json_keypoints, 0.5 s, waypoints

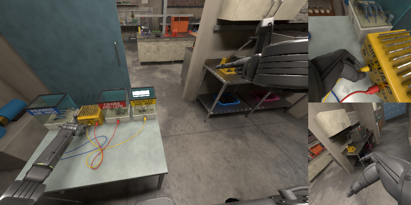R 446 -319 530, 87 16 -47, 13 -99 -10, 81, tips 13 -10 103, 18 89 104, 3 90 105, -11 90 102, -24 88 86. L 621 410 42, 64 -39 -66, -2 -87 50, 7, tips 14 -26 105, 13 -54 106, 6 -38 53, -8 -36 47, -18 -35 43. Base. Camera 136 -11 684, 72 -10 -68, -13 -99 0
{"right": {"points": [341.4, -338.5, 585.6, 439.0, -269.2, 534.7, 452.3, -368.4, 524.6], "thumb": [12.5, -10.4, 103.3], "index": [17.8, 89.0, 104.3], "middle": [3.3, 89.6, 105.3], "ring": [-10.6, 89.9, 102.2], "little": [-23.6, 87.9, 85.8]}, "left": {"points": [543.7, 456.7, 121.3, 620.7, 398.2, 49.0, 621.2, 421.6, 35.6], "thumb": [13.9, -26.0, 104.5], "index": [12.9, -53.6, 105.5], "middle": [5.5, -37.6, 52.9], "ring": [-8.1, -35.9, 47.1], "little": [-18.1, -34.9, 42.5]}, "base": [0.0, 0.0, 0.000]}

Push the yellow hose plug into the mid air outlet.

{"right": {"points": [340.7, -338.4, 585.8, 438.4, -269.1, 534.9, 451.7, -368.3, 524.8]}, "left": {"points": [517.5, 445.7, 107.3, 610.1, 395.2, 48.3, 610.1, 420.4, 33.8], "thumb": [12.8, -24.1, 104.5], "index": [12.9, -54.7, 105.6], "middle": [5.6, -36.3, 59.1], "ring": [-8.0, -34.2, 51.7], "little": [-18.2, -33.8, 47.4]}, "base": [-0.2, 0.0, 0.000]}
